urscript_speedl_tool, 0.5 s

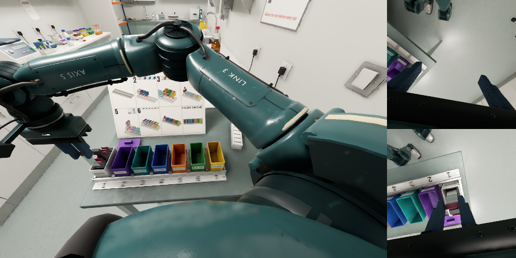R -319 310 212, -1 100 0, -100 -1 -7, 25. L -359 190 0, 0 100 0, -82 0 -57, 110. Base. Head -34 45. Camera 467, 0 70 71, 100 0 0

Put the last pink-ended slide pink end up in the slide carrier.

speedl(in_tool([0.002, -0.001, 0.025, 0.04, -0.02, 0.00]), a=5) # right
rq_move(203) # right
speedl(in_tool([0.000, 0.000, 0.000, 0.00, 0.00, 0.00]), a=5) # left
rq_move(0) # left
set_base([0.000, 0.000, 0.000])
set_head([0.00, 0.00])
